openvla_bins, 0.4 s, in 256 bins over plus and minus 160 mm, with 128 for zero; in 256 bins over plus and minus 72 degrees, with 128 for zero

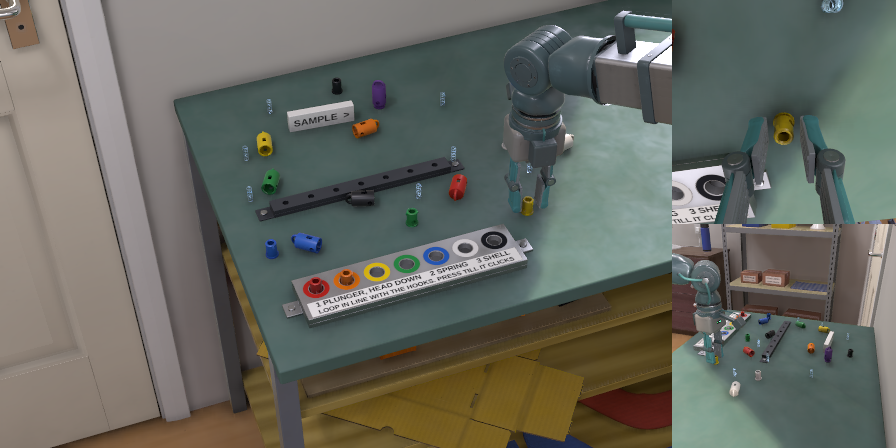R 268 -37 1561, 5 74 67, 98 -16 11, 25. Base. Camera 1059, -5 -74 -67

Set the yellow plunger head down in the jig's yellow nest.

128 128 128 128 128 128 27 128 128 128
